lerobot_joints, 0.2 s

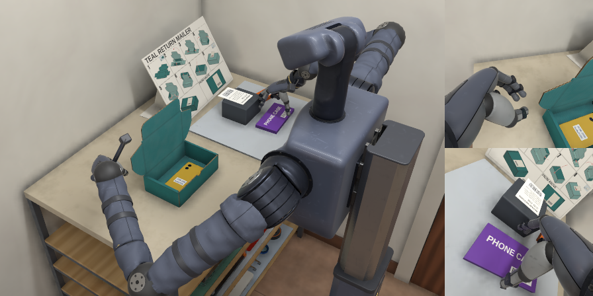R joints 6 97 -44 100 87 -14 7, 433 -526 886, 1 0 -100, 100 7 1, 96, tips 15 -9 124, 24 103 125, 6 104 125, -10 41 66, -21 39 60. L joints 38 40 -37 99 59 -54 48, 603 134 984, 0 -64 -77, -100 0 0, 16, tips 15 -31 124, 24 -62 125, 6 -63 125, -10 -41 66, -21 -39 60. Torso joints 740. Base. Camera -250 897 1980, 42 -65 -64, -84 -54 0
{"right_j1.pos": 6.1, "right_j2.pos": 97.4, "right_j3.pos": -43.5, "right_j4.pos": 99.8, "right_j5.pos": 86.7, "right_j6.pos": -14.3, "right_j7.pos": 6.5, "right_grip.pos": 100, "right_thumb_x.pos": 15.1, "right_thumb_y.pos": -9.3, "right_thumb_z.pos": 123.7, "right_index_x.pos": 23.7, "right_index_y.pos": 103.4, "right_index_z.pos": 125.1, "right_middle_x.pos": 6.2, "right_middle_y.pos": 103.7, "right_middle_z.pos": 124.9, "right_ring_x.pos": -10.0, "right_ring_y.pos": 40.6, "right_ring_z.pos": 65.9, "right_little_x.pos": -21.4, "right_little_y.pos": 39.3, "right_little_z.pos": 59.7, "left_j1.pos": 38.2, "left_j2.pos": 40.3, "left_j3.pos": -36.5, "left_j4.pos": 99.1, "left_j5.pos": 59.4, "left_j6.pos": -54.4, "left_j7.pos": 47.9, "left_grip.pos": 17, "left_thumb_x.pos": 14.5, "left_thumb_y.pos": -31.1, "left_thumb_z.pos": 124.0, "left_index_x.pos": 24.1, "left_index_y.pos": -62.1, "left_index_z.pos": 125.2, "left_middle_x.pos": 6.3, "left_middle_y.pos": -62.9, "left_middle_z.pos": 125.4, "left_ring_x.pos": -9.9, "left_ring_y.pos": -40.5, "left_ring_z.pos": 65.8, "left_little_x.pos": -21.2, "left_little_y.pos": -39.2, "left_little_z.pos": 59.5, "t1.pos": 739.5, "forward.pos": 0.0, "left.pos": 0.0, "turn_left.pos": 0.0}

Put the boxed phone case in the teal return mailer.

{"right_j1.pos": 5.0, "right_j2.pos": 93.0, "right_j3.pos": -44.0, "right_j4.pos": 97.2, "right_j5.pos": 80.1, "right_j6.pos": -13.2, "right_j7.pos": 9.7, "right_grip.pos": 100, "right_thumb_x.pos": 15.3, "right_thumb_y.pos": -9.5, "right_thumb_z.pos": 123.4, "right_index_x.pos": 23.7, "right_index_y.pos": 103.4, "right_index_z.pos": 125.2, "right_middle_x.pos": 6.2, "right_middle_y.pos": 103.8, "right_middle_z.pos": 124.9, "right_ring_x.pos": -10.0, "right_ring_y.pos": 40.6, "right_ring_z.pos": 65.9, "right_little_x.pos": -21.1, "right_little_y.pos": 39.4, "right_little_z.pos": 59.9, "left_j1.pos": 38.2, "left_j2.pos": 40.4, "left_j3.pos": -36.5, "left_j4.pos": 99.1, "left_j5.pos": 59.5, "left_j6.pos": -54.5, "left_j7.pos": 47.9, "left_grip.pos": 17, "left_thumb_x.pos": 14.6, "left_thumb_y.pos": -30.9, "left_thumb_z.pos": 124.0, "left_index_x.pos": 24.1, "left_index_y.pos": -62.3, "left_index_z.pos": 125.2, "left_middle_x.pos": 6.2, "left_middle_y.pos": -62.9, "left_middle_z.pos": 125.5, "left_ring_x.pos": -9.9, "left_ring_y.pos": -40.5, "left_ring_z.pos": 65.9, "left_little_x.pos": -20.9, "left_little_y.pos": -38.9, "left_little_z.pos": 59.2, "t1.pos": 739.6, "forward.pos": -0.1, "left.pos": 0.0, "turn_left.pos": 0.0}
